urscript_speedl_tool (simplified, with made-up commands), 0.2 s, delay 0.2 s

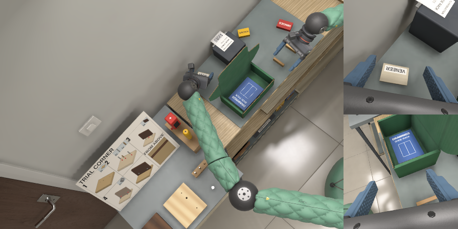R 165 1593 683, -60 67 -44, -59 0 81, 88. L -205 1678 693, 23 71 67, 95 0 -33, 86. Base. Camera 1751, -20 94 28, 98 21 0

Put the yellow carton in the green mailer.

right: speedl(in_tool([-0.018, 0.056, 0.007, -0.08, 0.04, 0.11]), a=5)
right: rq_move(101)
left: speedl(in_tool([0.000, 0.000, 0.000, 0.00, 0.00, 0.00]), a=5)
left: rq_move(56)
set_base([0.000, 0.000, 0.00])
